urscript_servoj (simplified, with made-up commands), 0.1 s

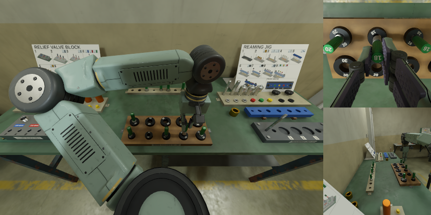R joints -56 112 59 134 53 94 94, 488 -101 118, 0 0 -100, 0 100 0, 15. Torso joints 585. Base. Head 0 46. Camera 236 0 476, 69 0 -72, 0 -100 0
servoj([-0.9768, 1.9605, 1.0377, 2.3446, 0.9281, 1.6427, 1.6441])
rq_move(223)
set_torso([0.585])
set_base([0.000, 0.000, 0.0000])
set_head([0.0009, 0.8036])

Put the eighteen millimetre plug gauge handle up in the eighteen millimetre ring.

servoj([-0.9757, 1.9506, 1.0609, 2.3616, 0.9506, 1.6266, 1.6393])
rq_move(238)
